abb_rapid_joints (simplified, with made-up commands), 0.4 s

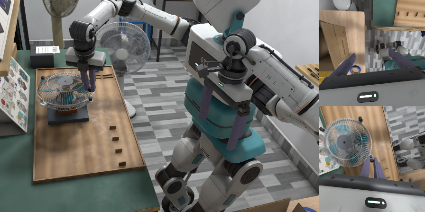R joints 114 26 -109 77 -69 101 -9, 496 -207 189, -14 -20 -97, -82 57 0, 14. L joints 137 67 -93 123 129 -112 64, 281 279 307, 0 0 -100, 0 -100 0, 128. Torso joints 334. Base. Camera 788 803 865, -42 -70 -58, -89 45 10
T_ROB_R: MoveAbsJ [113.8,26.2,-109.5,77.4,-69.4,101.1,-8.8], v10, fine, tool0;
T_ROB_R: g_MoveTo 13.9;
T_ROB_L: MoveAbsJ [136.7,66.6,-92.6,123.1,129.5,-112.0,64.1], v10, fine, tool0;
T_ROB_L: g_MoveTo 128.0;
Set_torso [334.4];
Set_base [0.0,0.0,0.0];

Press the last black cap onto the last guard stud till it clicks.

T_ROB_R: MoveAbsJ [111.1,22.5,-111.8,58.1,-62.0,103.1,19.6], v200, fine, tool0;
T_ROB_R: g_MoveTo 0.0;
T_ROB_L: MoveAbsJ [136.8,66.5,-92.6,123.0,129.5,-112.1,64.1], v10, fine, tool0;
Set_base [-0.1,0.0,0.0];
